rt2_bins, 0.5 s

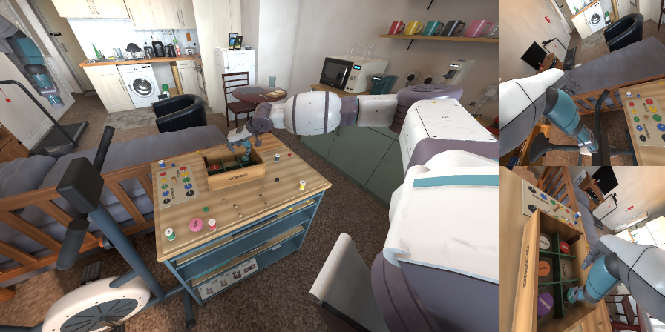R 684 -531 142, 19 -28 -94, 88 47 3, 31, tips 22 22 153, 21 94 154, 9 54 89. L 831 -41 491, 0 0 -100, -100 0 0, 119, tips 22 14 152, 30 -130 154, 6 -130 154. Camera 179 -62 620, 52 -56 -64, -73 -68 0

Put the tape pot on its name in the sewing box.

0 103 213 133 139 135 164 175 128 128 128 128 129 128 128 128 129 128 128 128 128 128 128 0 128 128 128 128 128 128 128 128 128
